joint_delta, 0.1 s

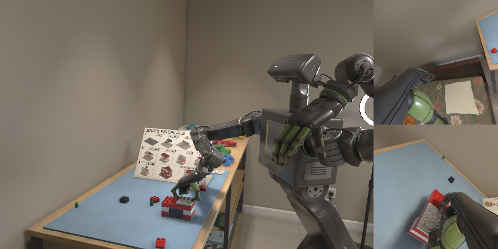R joints 67 40 -93 127 31 -103 113, 403 -150 878, 1 -1 -100, 89 -46 1, 30, tips 16 16 107, 16 79 107, 7 45 64, -10 42 58, -22 41 52. L joints 59 118 -19 123 115 -81 20, 275 404 1228, 0 0 -100, -100 0 0, 96, tips 15 12 123, 21 -106 124, 4 -106 125, -13 -107 122, -28 -104 102. Torso joints 438. Base. Camera 677 973 1410, -23 -96 -18, -97 23 3

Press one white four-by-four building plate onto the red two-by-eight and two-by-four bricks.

R484501488488487520498485t500504501i500495500m500500500r500500500l501499500 L494498506499499500502500 B500500500
